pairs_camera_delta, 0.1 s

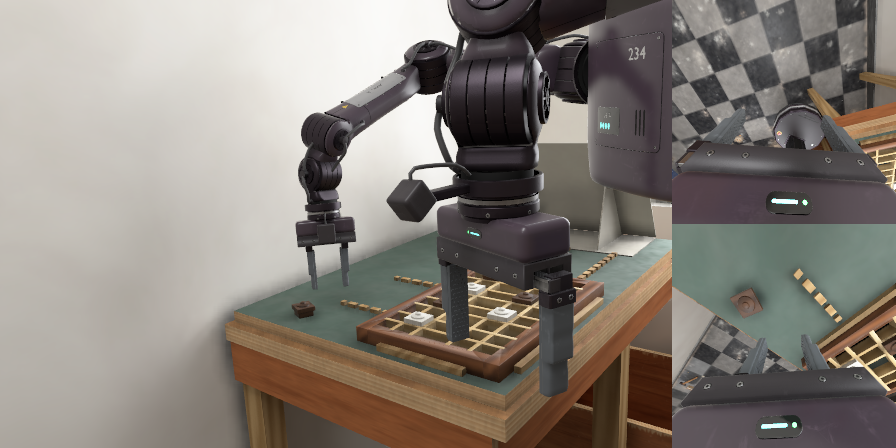R -12 110 1142, 9 99 7, 99 -10 7, 49. L 140 107 504, 8 97 22, -42 -17 89, 110. Base. Camera 462, -8 -97 -22

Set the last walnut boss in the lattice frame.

R: position x=-27 y=+2 z=+19 rotation rx=+3.1 ry=-8.5 rz=-1.1 | L: position x=+0 y=+0 z=+0 | base forward=+0 left=+0 turn_left=+0.0
